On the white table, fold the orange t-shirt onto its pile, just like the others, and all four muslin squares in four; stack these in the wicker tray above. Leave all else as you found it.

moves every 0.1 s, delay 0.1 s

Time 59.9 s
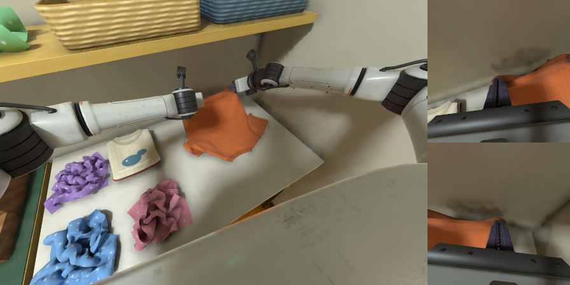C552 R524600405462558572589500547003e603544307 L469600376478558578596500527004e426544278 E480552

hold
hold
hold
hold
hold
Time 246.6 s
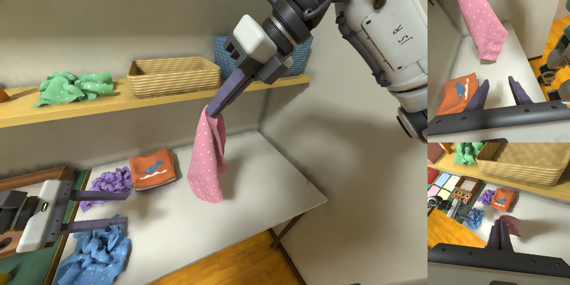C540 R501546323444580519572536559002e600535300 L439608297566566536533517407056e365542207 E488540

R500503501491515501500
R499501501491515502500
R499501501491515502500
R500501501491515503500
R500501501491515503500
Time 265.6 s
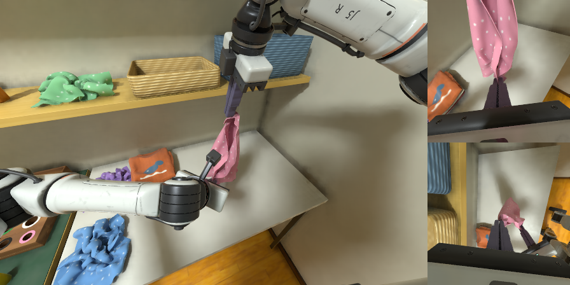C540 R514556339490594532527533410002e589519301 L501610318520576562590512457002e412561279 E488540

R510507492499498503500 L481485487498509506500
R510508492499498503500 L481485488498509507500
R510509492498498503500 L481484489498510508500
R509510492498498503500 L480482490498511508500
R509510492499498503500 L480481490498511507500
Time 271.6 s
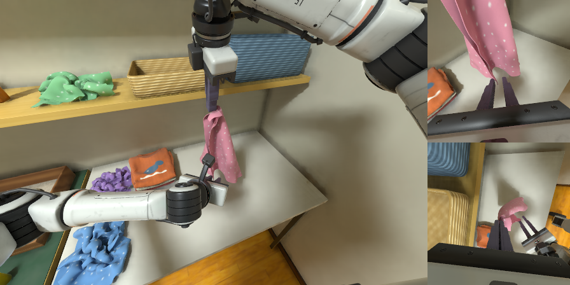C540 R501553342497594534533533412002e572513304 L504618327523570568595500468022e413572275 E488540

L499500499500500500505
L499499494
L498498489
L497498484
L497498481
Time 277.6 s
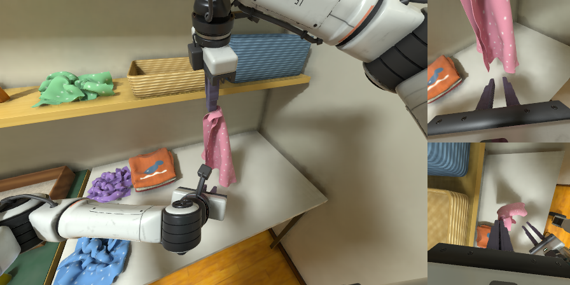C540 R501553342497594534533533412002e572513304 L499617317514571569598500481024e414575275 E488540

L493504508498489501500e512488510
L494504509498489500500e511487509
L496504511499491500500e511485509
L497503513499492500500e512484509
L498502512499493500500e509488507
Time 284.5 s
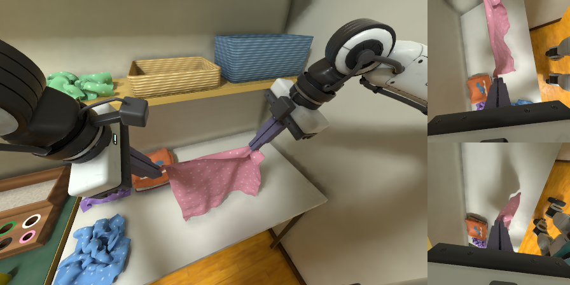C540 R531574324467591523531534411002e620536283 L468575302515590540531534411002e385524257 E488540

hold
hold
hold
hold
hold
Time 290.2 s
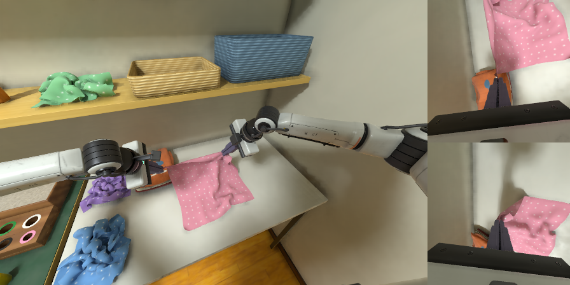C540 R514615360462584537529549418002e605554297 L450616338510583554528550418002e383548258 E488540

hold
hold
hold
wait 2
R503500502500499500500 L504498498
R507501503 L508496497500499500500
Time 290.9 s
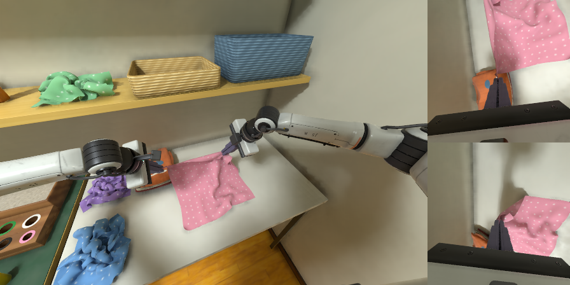C540 R514615360462584537529550418002e605554297 L451616338510583555529550418002e383548259 E488540

R511502503500499500500 L513496495
R512503502500499500500 L516497493500498500500
R512504501500499500500 L516498491
R511505500500499500500e507499495 L514500489500498500500
R509506497500498500500e508499494 L513502487
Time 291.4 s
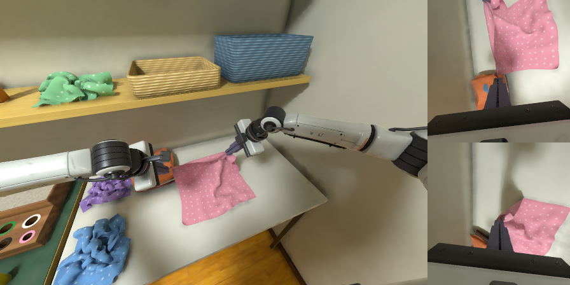C540 R519616361461584536531550419002e608554294 L457614335509583555530550419002e386548262 E488540

R509507493e509500493 L512505485500498500500
R510511488500499500500e511500491 L512510484
R511512485500498500500e512503489 L512515483500499500500
R511513483e513502488 L510517482500498500500
R510514482500499500500 L510518481
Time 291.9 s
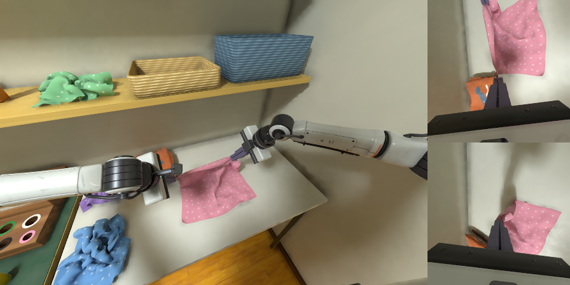C540 R525621356459584535534550420002e613555290 L465618327507583555533550420002e389551265 E488540

R508514482 L509518482
R507515484 L508517483
R507516485 L507518482
R507516484 L508518482
R507516485 L507517484
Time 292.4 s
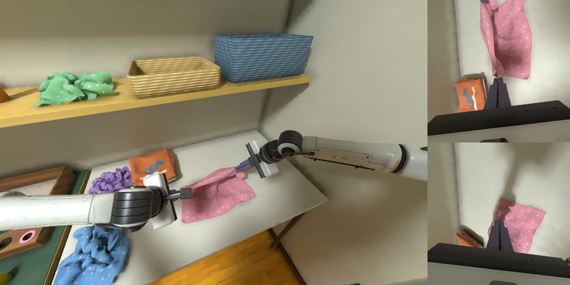C540 R529629347459584535535550420002e619556284 L469628316507583555534550421002e392559266 E488540

R506516486 L506517484e506510502
R506515486 L506517485
R505514487 L505516486
R505513488 L505515487
R505513489 L505514488
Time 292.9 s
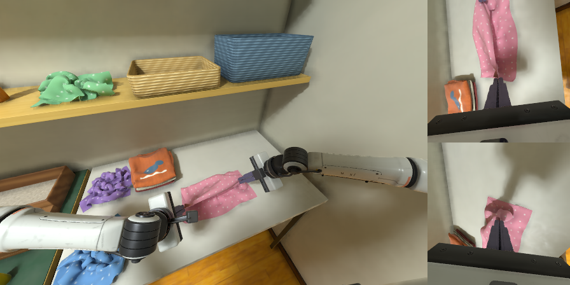C540 R532637339459584535535550420002e622558279 L473637309507583555534550421002e395565267 E488540

R505512489 L505513488
R505511490 L504512489
R504509492 L503510491
R503509492 L502510492
R503508493 L502509492
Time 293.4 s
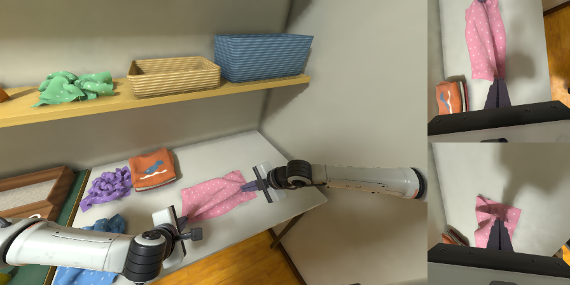C540 R534644333459584535535550420002e624560276 L475644302507583555534550421002e397572266 E488540

R503507494 L502507493
R502505495 L502505495
R501503497 L501503497
hold
hold
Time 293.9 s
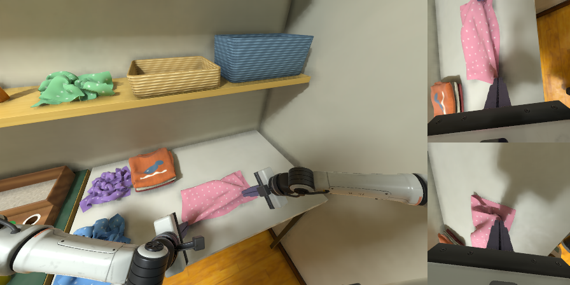C540 R536647330459584535535550420002e625561274 L476648299507583555534550421002e399575265 E488540

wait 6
R501499500501500500514 L499499499500500500514
R501498500501500500511 L498498499500500500511
R501497500500500500520 L498497498500500500519
R501496499 L498497497
R501496498500500500517 L499496497500500500514
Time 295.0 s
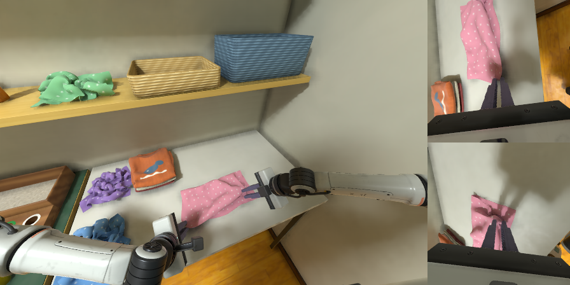C540 R536647330459584535535550421013e625560274 L475647298507583555534550420016e398574265 E488540

R502494497499499500500 L499494497499499500500
R502492498 L499492497
R502489498499498499500 L500489496498498499500
R502486498498498499500 L500487496
R502488498498498499500 L500489496499498500500
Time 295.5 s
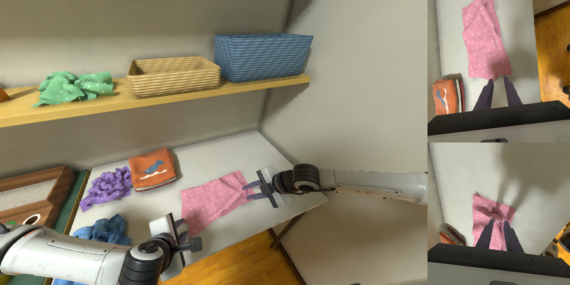C540 R537643329458585533536549421030e627558272 L475644296506584554535549420030e397573265 E488540

R501490499499498499500e501492501 L501492498499498500500e502495504
R497493502499496498500 L505493500498496498500e505497505
R493494507498493496500 L510494502498493496500e509502506
R489494510497490494500 L514493503498490494500
R486492513497488493500 L517491505497487493500
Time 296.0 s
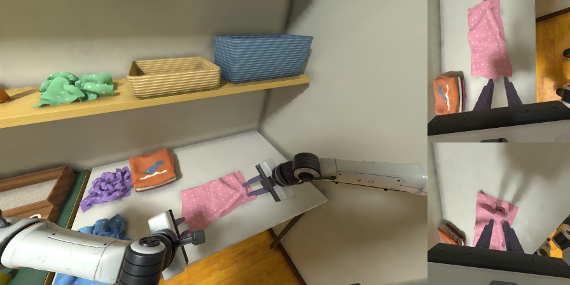C540 R536638329460587527544545422030e625556275 L477639296505585552543545422030e399572267 E488540

R485491513497486493500 L519490505497486493500
R486490513497486493500 L519490504497486493500
R486490513498486492500 L519490504497486493500
R486490513498486492500 L519490505498486492500
R486490514497486493500 L519490505498487492500
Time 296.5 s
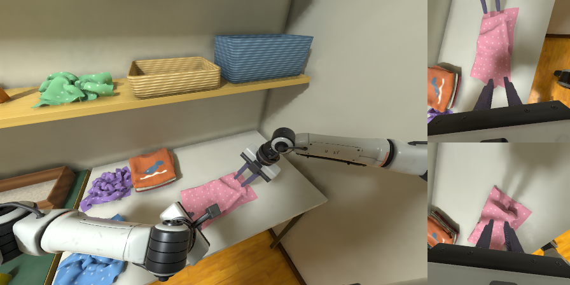C540 R529633336466593514566534433030e614555289 L486634298504588548565534432030e410577272 E488540

R486490514497487493500 L518491504497487493500e518499510
R489493510498490494500 L514493504498489495500e515493511
R493495507499493496500 L510494503499493496500e509493507
R497497504 Le504496503
L502499500500499499500
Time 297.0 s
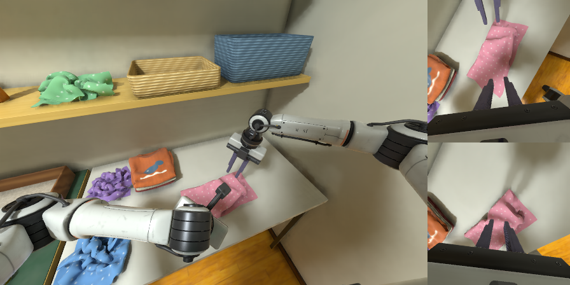C540 R522628343477597502584521450030e600553300 L496629300504589545584522449030e418576276 E488540

R500500500500500500500
R500500500
R500501499500501500496 L499501500500501500496
R504503498499503500500 L496503500498503502500
R508505496498506499500 L493505501495506503500
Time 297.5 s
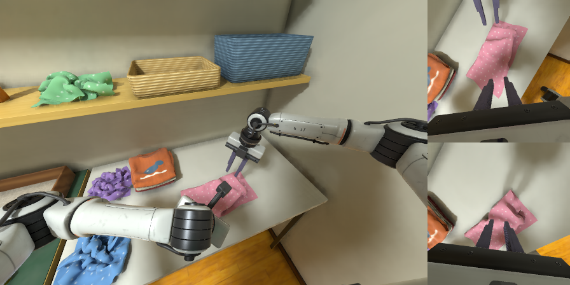C540 R522628343477597502584521450030e599553300 L496629300505589545584521450030e418576276 E488540

R512507493497509499506 L489507502493508504506
R514508492496511499500 L486508502491510505500
R516509492496513499500 L485509502490511505500
R516509491496513499500 L485510502490512505500
R516509491495512499500 L484510502490512505500
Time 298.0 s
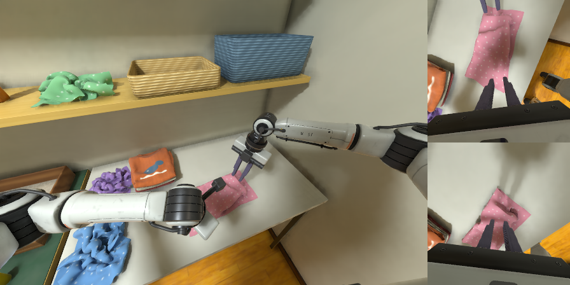C540 R528632339479598500574516435026e604554297 L490633301503595531573519434026e413572275 E488540

R515509491495512499500e509498494 L484509502490511506500
R515509491496513499500 L484509502491511506500
R515509491496513499500 L484509501491511505500
R516510491495512499500 L483509502490511505500
R516509492495512499500 L483509502490511506500
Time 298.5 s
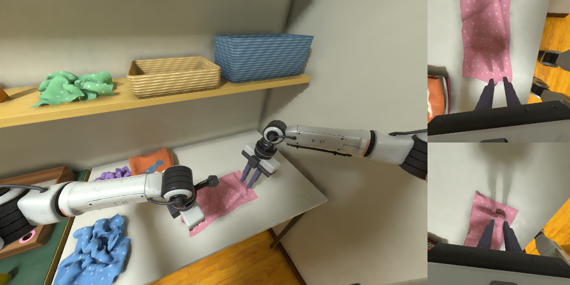C540 R537637334480598497556509418026e610554293 L481638302498599513554512417026e410569275 E488540

R515509491496513499500 L484509502491512506500
R515509491496512498500 L485508502491511505500
R512506493497509499500 L488506501493508504500
R508504496498506499500 L491504501495506503500
R504502498499503500500 L495502501
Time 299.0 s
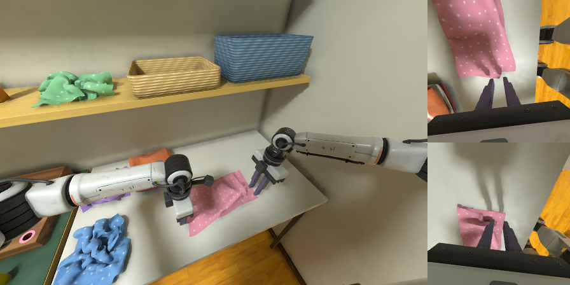C540 R545641330481598494538502407026e615555288 L473642303489599498537502407026e411567276 E488540

R501501499499501500500 L498500500499501501500
L500500500
hold
L500501500
R501504500 L500504499
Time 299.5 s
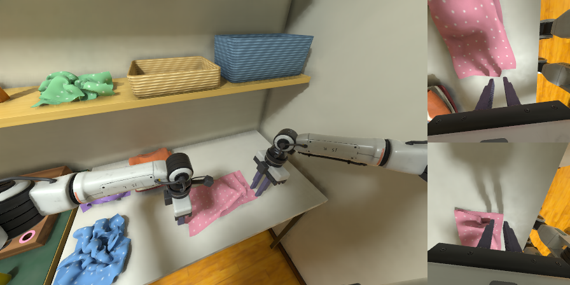C540 R546642329481598493534500406026e615555288 L471643303487599495533500406026e412567277 E488540

R502508501 L500508499
R503512501 L500511500
R502513501 L501513499
R501511500 L501512499
R501510500 L500510500
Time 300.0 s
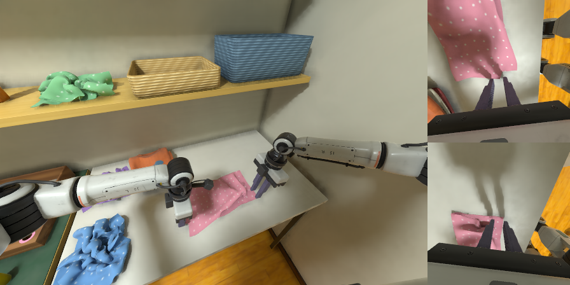C540 R547647329481598493534500406026e615557288 L471648303487599495533500406026e412569276 E488540

R501508500 L500508500
R500506500 L500506500
R500504500 L500504500
R500503500 L500504500
hold
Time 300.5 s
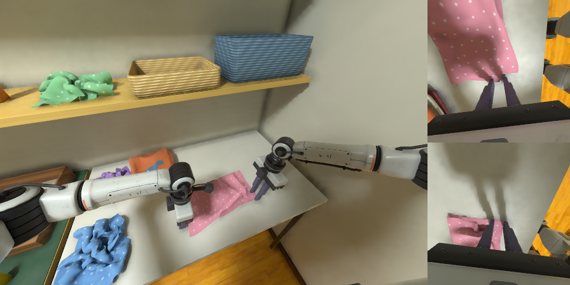C540 R547651329481598493534500406026e614559288 L471651303487599495533500406026e413571276 E488540

L500504500500500500500
hold
hold
R500500500500500500490 L500504499500500500491
R500500500500500500490
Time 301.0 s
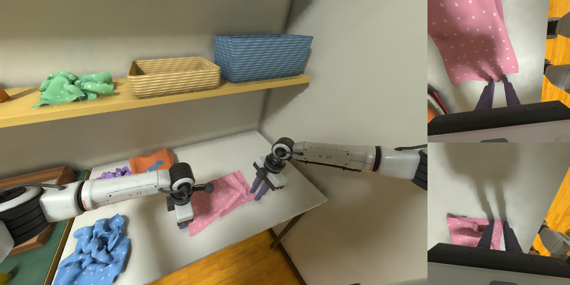C540 R547651329481598493534500406026e614559288 L472651303487599496533501406026e413571276 E488540

R500501500500500500490
hold
hold
hold
R500500501500500500492 L499503499499500500491
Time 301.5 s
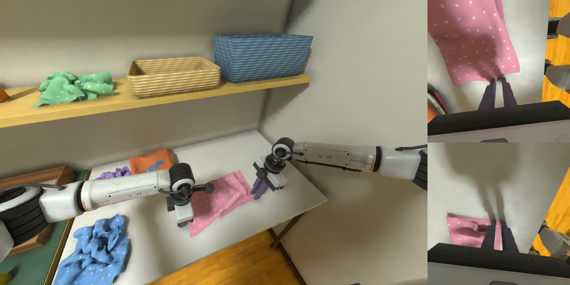C540 R547651329481598493534500406016e614559288 L472651303486599497533501406017e413571276 E488540

R500500501500500500492
R500500500500500500492 L499504499499500500503
hold
R500501500500500500504
hold
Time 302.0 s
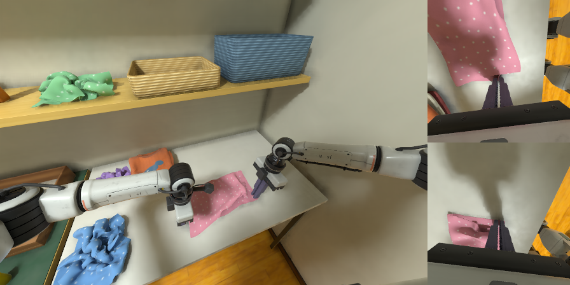C540 R547651329481598493534500406005e614559288 L472651303487599497533501406006e413571276 E488540

R500500500500500500495 L499504499499500500495
hold
L499504499499500500495
hold
hold
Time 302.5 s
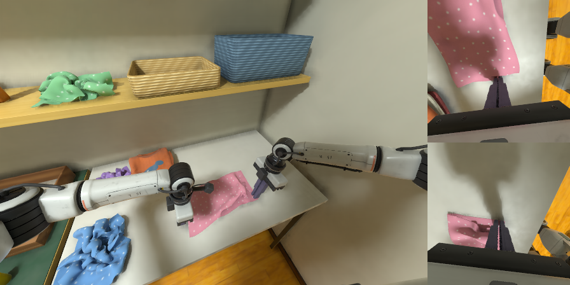C540 R547651329481598493534500406000e614559288 L472651303487599496533500405002e413571276 E488540

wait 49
R500498501
R500495501500500499514
R500494500501500497508
R501496500502500494516
R503498501503500489500
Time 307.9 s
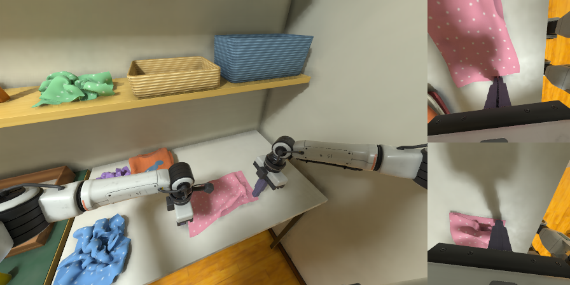C540 R547649329483598494534500406000e614558288 L472651303487599496533500405002e413571276 E488540

R504499500505500486526
R504500500506500486500
R504500501505500487500
R502502501503500492500
R501505500
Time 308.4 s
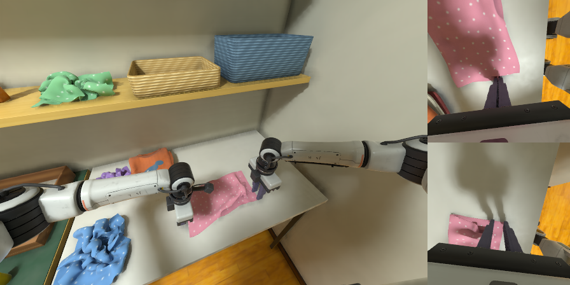C540 R549648329503600502534501406026e608557294 L472651303487599496533500405002e413571276 E488540

R501506500e497499502
R500506500
R499504500
R499503500
hold
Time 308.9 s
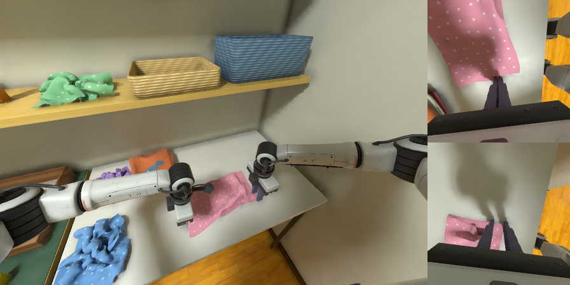C540 R550651329508600503534500406026e607558295 L472651303487599496533500405002e413571276 E488540

hold
R500501501500500500490
hold
hold
hold
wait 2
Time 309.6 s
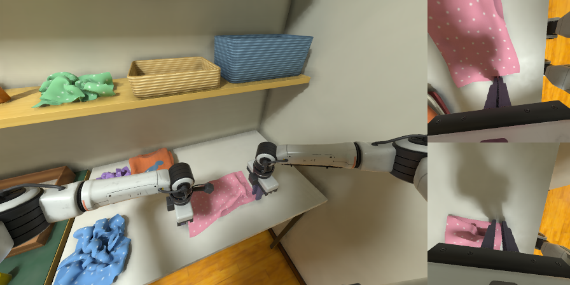C540 R549651329508600504534501406016e606558295 L472651303487599496533500405002e413571276 E488540

R500500500499500499492
hold
R500501500500500500503
hold
hold
